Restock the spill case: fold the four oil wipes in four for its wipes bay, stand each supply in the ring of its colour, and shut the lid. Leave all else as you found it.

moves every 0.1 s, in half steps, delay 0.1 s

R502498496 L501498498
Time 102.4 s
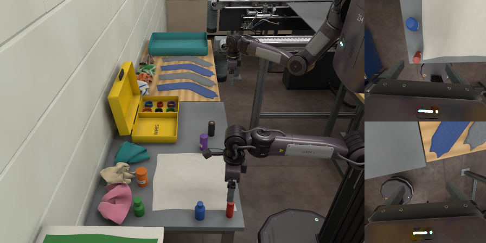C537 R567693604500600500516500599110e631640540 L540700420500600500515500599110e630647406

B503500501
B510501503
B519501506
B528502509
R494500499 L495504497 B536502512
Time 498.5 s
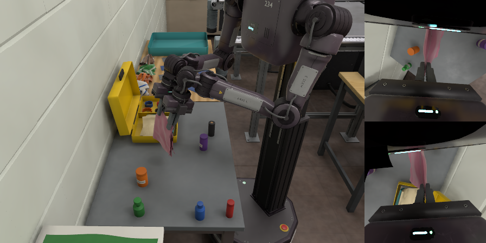C537 R476674500469594488413466465003e551647572 L486675476468594487587534536004e586644452

B501498425
B500498427
B500499432
B500499438
R504498497 B500499445
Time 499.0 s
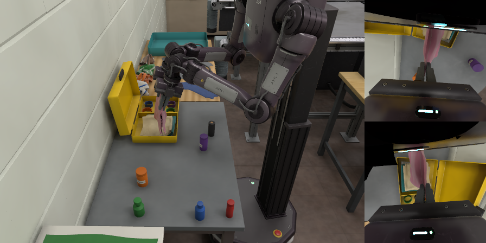C537 R474674537466594496407466490003e567647585 L477675511466594496593534510004e567644460

B500499454
B500500465
B500500477
B500500489
L502498496
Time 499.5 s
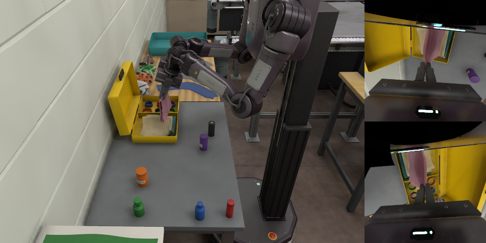C537 R478674557466594502406466505003e577647590 L477675531465594501594535495004e557644466

hold
hold
hold
hold
hold
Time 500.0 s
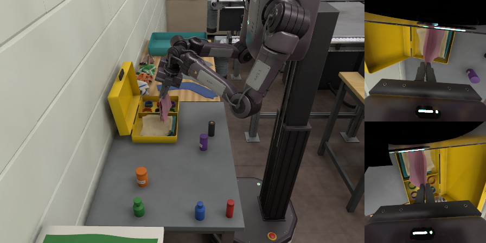C537 R478674557466594502406466506003e578647590 L477675531466594502594535495004e557644467

hold
R494496495501500503500 L494494495501500503500
R483492489500498504500 L484490492502500505500
R472490488500498509500 L474490489501498507500
R465492489499498511500 L469490491500498509500
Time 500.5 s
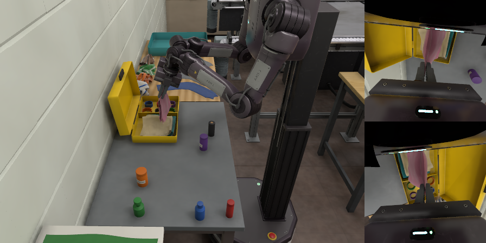C537 R477674557465594503407465505003e576647590 L475674531464593502593536495004e556643466

R462496494500498509500 L466494496500498509500
R463498497501498507500 L465498498501500507500
R464502500 L464500500501500507500
R463502501500500504500 L466502501
R463506501499500506500 L465506502500500504500
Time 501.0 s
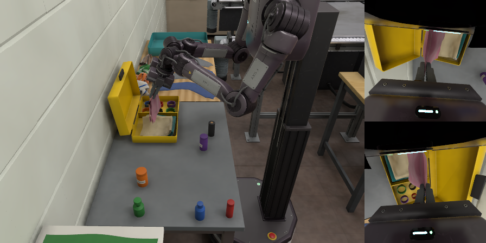C537 R466673555458591502409458504003e570646588 L465673530457590502590543497004e552642467

R466510501499500506500 L463508501500502504500
R469510500500500504500 L467510499500500504500
R473510500500500504500 L473512500502500505500
R479508501500500504500 L479510501
R487504500 L487506500501500503500
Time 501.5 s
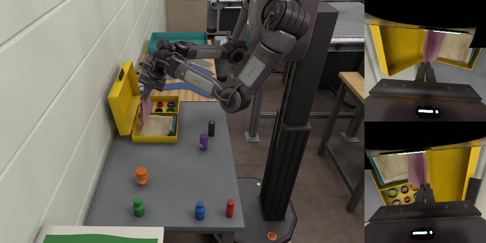C537 R456676556454589502411454504003e565645586 L455676530454589502589546496004e548640470

R496502500
L501500498499500502500
hold
hold
hold
